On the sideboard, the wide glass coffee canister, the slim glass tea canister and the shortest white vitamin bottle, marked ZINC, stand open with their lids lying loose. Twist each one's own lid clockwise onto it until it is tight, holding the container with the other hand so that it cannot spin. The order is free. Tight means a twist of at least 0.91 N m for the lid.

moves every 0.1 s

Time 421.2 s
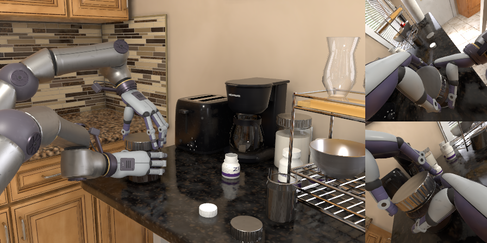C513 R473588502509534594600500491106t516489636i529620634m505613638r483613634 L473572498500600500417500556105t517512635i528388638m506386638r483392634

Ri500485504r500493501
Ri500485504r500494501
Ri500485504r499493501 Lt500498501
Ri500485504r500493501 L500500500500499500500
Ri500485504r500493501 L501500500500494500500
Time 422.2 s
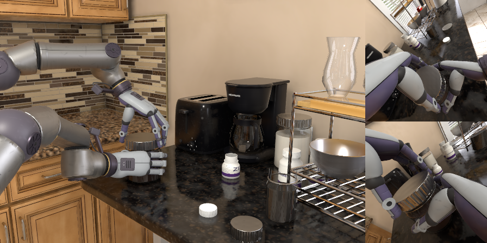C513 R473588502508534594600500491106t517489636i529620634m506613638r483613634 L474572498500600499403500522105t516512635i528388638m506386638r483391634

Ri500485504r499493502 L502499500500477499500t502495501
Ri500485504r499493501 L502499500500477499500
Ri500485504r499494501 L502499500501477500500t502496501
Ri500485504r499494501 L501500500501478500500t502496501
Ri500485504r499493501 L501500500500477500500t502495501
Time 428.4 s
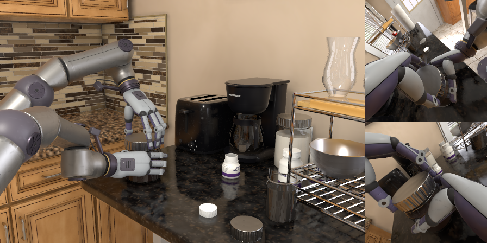C513 R473588502509534594600500491106t517488635i529619634m505612638r483612635 L473572499501600499430501571099t519504637i528389638m506389638r483394634

Ri502486504r499493501 Lt499490501i500506501m500503500r500501500
Ri502486504r499494501 Lt500501500i500499500m500499500r500499500
Ri502486504r499494501 L502505500t500501500i500499500r500498500
Ri502487504r499494501 Lt500500501i500499500m500498500r500497500
Ri502487504r499493501 Lt500499501i500499500m500497500r500497500
Ri502487504r499493501 Lt500501500i500496498m500494498r499494500
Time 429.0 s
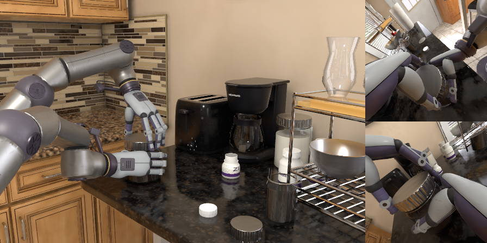C513 R473589502509534594600500491106t516488635i529620634m506612638r483612634 L473573499500600499430500572105t519510636i528385637m505387638r483391634

Ri502486504r499493501 Lt498506499i501494497m500494498r499491499
Ri502486504r499493501 Li501494496m500497499
Ri502486504r499493501 Lt497505498i500498498
Ri502486504r499493501 L500500500500499500500t499500500i500503501
Rt499525504i503486504r499493501 L500499500500490500500
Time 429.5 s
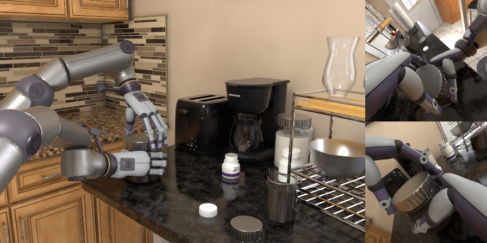C513 R473588502509534594600500491106t516488635i529620634m505612638r483612634 L473573499500600500430500571105t516516634i529380635m506382637r482382633

Ri503486504r498493501 L501499500500480500500
Ri503487504r498493502 L501498500500470499500t500499500
Ri503487504r498493502 L501499500500462499500t500499500
Ri503487504r498493501 L500498500501458499500
Ri503486504r498494501 L501498500501458499500
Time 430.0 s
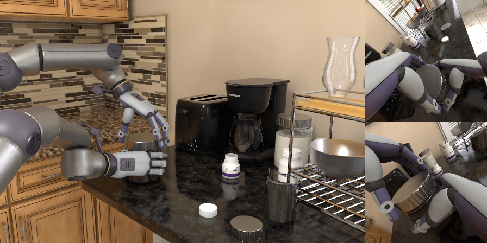C513 R473588502509534594600500491106t516488635i529620634m505612638r483612635 L474573499499600499402499521105t516515635i529382636m505382637r482382633

Ri503486504r498494501 L501498500501460499500
Ri503486504r498493501 L502498500500463499500
Ri503486504r498493501 L502498500500465499500
Ri503487504r498493501 L502499500501466499500
Ri503487504r498493501 L502499499501467499500
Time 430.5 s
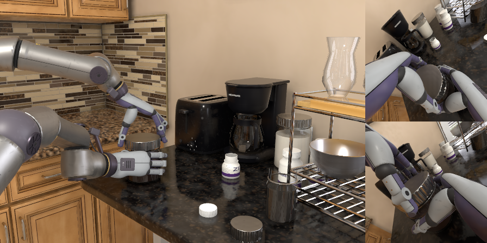C513 R473588502509534594600500491106t516488635i529620634m506612638r483612634 L474573499499600499411498454105t516515635i529383636m506382637r482382633

Rt500525504i503487503r498493501 L502498499501464499500
Ri503486504r498493501 L502499501501461499500
Ri503487504r498493502 L503499501500459499500
Ri503487503r498492502 L502499502500459499500t500498501i500503501m500503501r500502501
Ri503487504r498493502 L501500501501465500500t500495502i499505502m500505501r500505501
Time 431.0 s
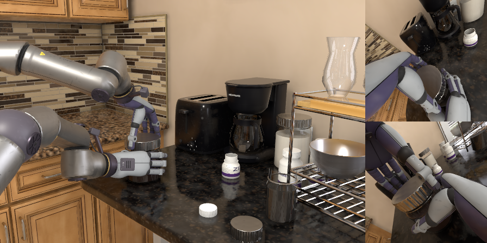C513 R473589502509534594600499491106t516489635i529619634m505612638r483612635 L475572500501600499464499407105t516514635i529383636m506382637r482383633

Ri503487504r498493501 L500500501500472501500m500505501
Ri503488504m499489501r498494501 L500500501500484501500t500496501i500503501m500504500r500505500
Ri503487504m499489501r498494501 L500501500500494500500t500497500i500498499m500506500r500505500
Ri503486504m499489501r498493501 Lt500498500r500505500
Ri503486504r498493501 Lt500494502i500504502m500502501r500504500
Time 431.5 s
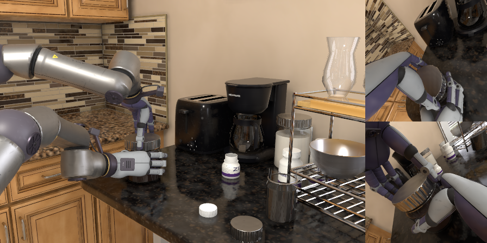C513 R473589502509534594600499491106t516489635i529620634m506612639r483612635 L475572500501600500490500400105t517508636i528385637m505388637r483391634

Ri503486504r498493501 L500500500500500501500t500482504i499512504m500506501
Ri503486504m499489501r498493501 Lt501470503i499518504m500510501
Ri503487504m499489501r498493501 L500502500500505500500t501466503i499519504m500512501
Ri503487504r498493501 L500502500500511500500
Ri503487504r498493501 L500503500500517500500m500513500r500505501
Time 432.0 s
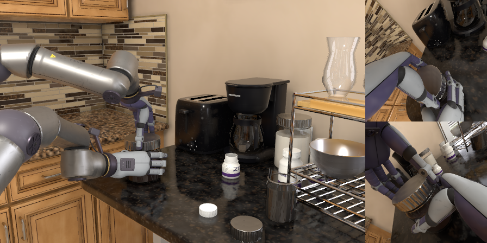C513 R473589502509534594600499491106t516489635i529620634m506612639r483612634 L475572500500600500483500401101t517505638i528387638m505388638r483393634

R500502500t499524504i503486504r498492502 L500503500500521500500t500469502i499519504
Ri503486504r498492502 L499504500500523500500
Ri503486504r498493502 L500504500500522501500
Ri503486504r498493501 L500504500500519501500
Ri503487504r498494501 L500504500500516500500
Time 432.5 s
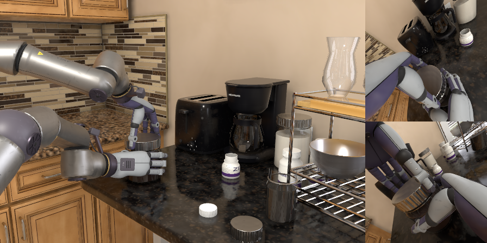C513 R473589502509534594600499491106t517489635i529620634m506612639r483612635 L475572500500600501448500415100t518506637i528388638m506389638r483395634

Ri503487504r498494501 L500504500500510500500
Ri503486504r498493501
Ri503486504r498493501 Lt495468502i499518504m500511501r500501500
Ri503486504r498493501 L501504499499502500500
Ri503486504r498493501
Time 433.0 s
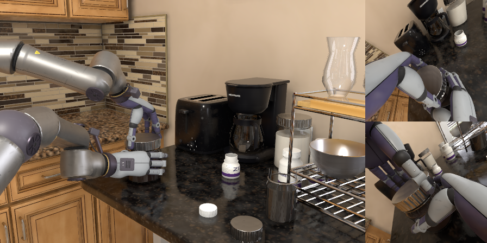C513 R473589502510534593599499490106t517489635i529620634m506612639r483612634 L474572500501600500442500418100t519505638i528388638m506389638r483395634

Ri503486504r498493501 Lt494468502i499518503r500502500
Rt498524504i503486504r498493501 L500505500500504501500i499517503
Ri503487504r498493501 L500505500500513501500i500518503
Ri503487504r498493502 L500504500500522501500i500517503
Ri503487504r498493502 L500504500500518500500t493469501i500517503
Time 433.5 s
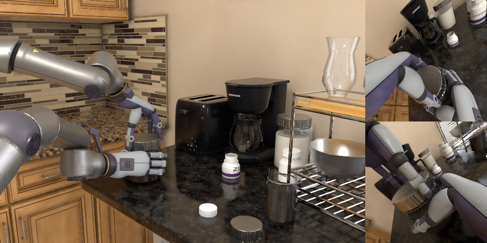C513 R473589502510534593599499489106t517489636i529620634m505612639r483612635 L474572499500600500429500430099t520505638i528389638m505389638r483394634

Ri503486504r498493502 L500504500500510500500i500516503
Ri503487503m499488500r498494501 Lt490470501i500517503r501504500
Ri504488503m499487500r497494501 Lt493471501i500517503m501513500r501506501
Ri504489503r497494501 L500504499500504501500i500517503m501513500
Ri504490503r497494501 L499504499499513501500i500517503m501513500
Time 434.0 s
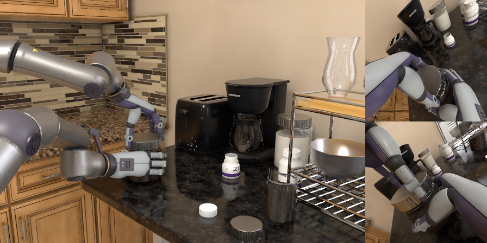C513 R473589502510534593599499489106t516490636i529617635m506612639r483611635 L475572500500600501426501433099t518504638i528389638m505388638r483393634

Ri504490503r497494501 L499504499499522501500t493471501i500517503m501513500
Ri504490503r497494501 L499504498500519501500t492472501i500518503m501514500r501505500
Ri504491502r497494501 Li500518503m501514500
Rt498525504i503488504m499483501r497495501 Li500518504m501515501
Ri504488504r497494501 Lt491472501i500518504m501515501r501507501
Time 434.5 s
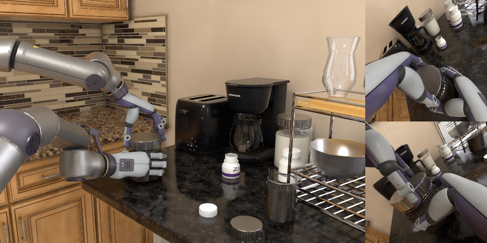C513 R473589501511534593599499488106t516491637i529616636m505612638r483610635 L474572500500600501414501448099t517503638i528387638m505387638r483393634

Ri504488504r497495501 L500504498499505501500i500519504m501515501
Ri504488503r497495501 L499504498499512501500i500519504m501515500r501507501
Ri504488503r497495501 L498504497500520501500i500519504m501515500r501506501
Ri504488503r497495501 L499504497500518501500i500519504m501515500
Ri504489503r497495501 Li500520504m501515501r501506501
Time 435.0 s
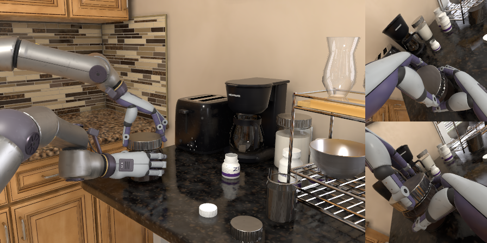C513 R473589501512534593599499487105t516492637i529616636m506612638r483610635 L474572500501600500407501463099t517503638i528387638m506387638r483392634

Ri504488503m499482500r497495501 Lt491473501i500520504m501515501
Ri504488503r497495501 Li500520504m501515501
Ri504488503r497495501 Li500519504m501515501r501506501
Ri504489503m499482501r497495501 L499504496500509501500i500519504m501515500r501506501
Ri504489503m499482501r497495501 L498504496500513501500i500519504m501515500
Ri504489503m499482501r497495501 L498504497500511502500i501517503m501515500r501506501
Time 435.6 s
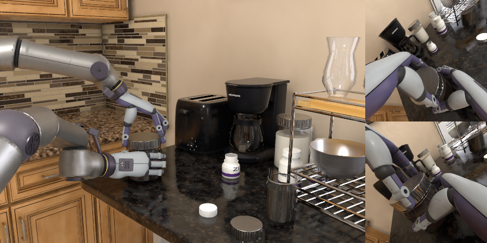C513 R473589501511534593599499488105t516492637i528616636m506612638r483610635 L475572499501600500405501470097t516503638i528390639m506388638r483391634

Ri504489503m499482501r497495501 Li501514502m501514500r501507501
Ri504489503m499482501r497495501 L499504500500504501500i501513502m501514501r501507501
Ri504489503m499482501r497496501 Lt493473501i501512502m501514501
Ri505489503m499482501r496496501 Li501511502m501514501
Ri505490503m499482501r496496501 L499504500499502501500i501511502m501514500
R500500502i505490503m499482501r496496501 L499502500499495501500i501511502m501514500
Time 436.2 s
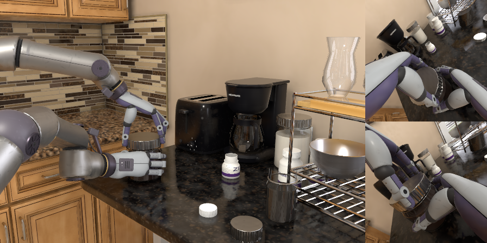C513 R473589502511535593599499489105t516492637i529616636m506612638r483610635 L474572499501600500404501473095t516503638i528392639m505388638r483391634

R500499502t499519503i502492502m499486500r498497500 L499500500500489501500t494478502i501509502m501511501r501506501
Rt500507502i502497501m500495501r499499500 L499500500500491500500t499492501i500503500m500504500r500503500
Rt501500500i500501500m500501500r500501500 Lt505500500i500499500m500499500r500501500
Rt501500500i500502499m500502500r500502500 Lt506501501i500498500r500500501
Rt501501501i500502499m500502500r500502500 Lt504502500i500498500m500499500r500500501
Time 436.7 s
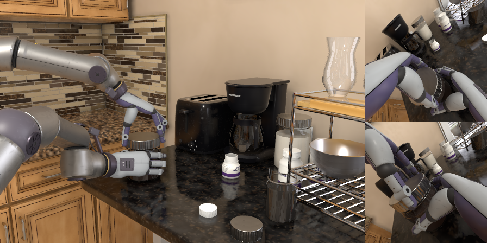C513 R472589502508534594600500491106t515487635i529617636m506613639r483611635 L474572499501600500407501462100t515505637i528390639m505386638r483388634

Rt501501500i500502498m500502499r500503499 Lt501502500i500498499m500498500r500499500
Rt501497498i501505496m500506497r499506497 Lt501504499i500496498m500495499r500495499
Rt501487493i501511493m500511494r499508496 Lt501513494i501488494m500490495r499489495
Rt498487493i501511493m500511494r499512493 Lt500515492i502486492r499488495
Ri501507496m500508495r499509495 Lt500511494i501494495r499493496
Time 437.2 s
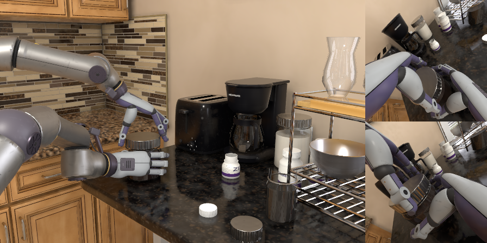C513 R473589502508534594600500491106t516478630i530628629m505624633r482621631 L474572499501600500407500462105t517517633i529378634m505377634r482377630

Rt501497498i500501500r499507496 Li500498498
Ri500498502 Lt496500500
Ri500497503 Lt497500500i500499500
Lt501500500
Ri500499501
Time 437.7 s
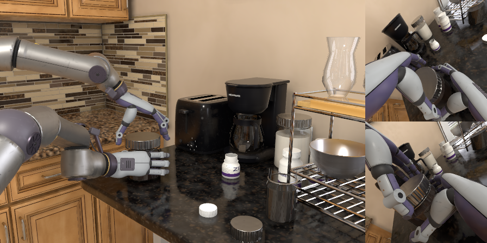C513 R473588502508534594600500491106t517476629i530627630m506628631r481627627 L474572499501600500407501462105t514521631i529376632m506375633r481375629

hold
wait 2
R500500499
R500497494
R499493487 L500500500500499500500
R498488479 L500500500500491501500
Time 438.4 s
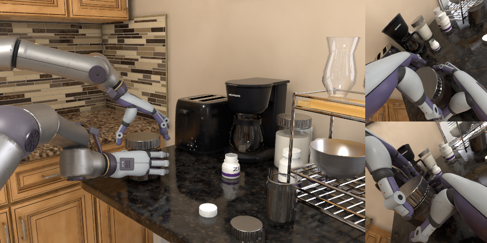C513 R472587499508534594600500491106t517476629i530627630m505628631r481627627 L474572499501600500408500462105t517521631i529376632m506375633r481375629

R497486473 L501500500500482500500
R498485472 L502499500500474500500
R497486473 L501500501500468500500
R498488476 L502500500500464499500
R499491481t500501501i500496502m500498501r500498501 L502500501500463499500
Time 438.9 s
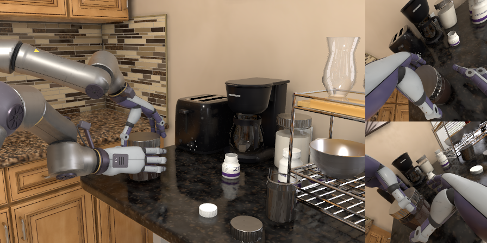C513 R471580485509534594600500491106t517476629i530627630m506628631r481627627 L474572500500600500438500422105t517521631i529376632m506375633r481375629

R505493485498496499500t500507505i499491506m500493505r501493505 L502501501500462500500
R511494488495491498500t500512507i499488507m500488507r501488507 L501501501500463500500
R516495487492488496500t500511506i499493504m500489506 L501500501500467500500
R518495486491485494500i499495502m500495503 L500500501499474500500
R520494485491484493500t500506502i500496502m500500499 L500501500500483498500
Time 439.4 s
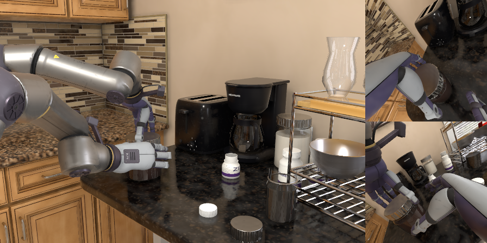C513 R475577478497542591600495505106t517487635i529616637m505616638r482616634 L475572500500600500491500400105t517521631i529376632m505375633r481375629

R520495485491485493500t500501500i500499500m500499500 L499502500501492495500
R519495485492485493500t500503501i500498501 L497501500501495490500
R520496486492485492500t500508502i500496501m500496501 L496502499501495486500m500501500
R519497486492485491500t500499500i500499500m500499500r500499500 L496502499502494484500
R518498486492486491500i500502499m500501500r500499500 L496503499502493484500i500501500
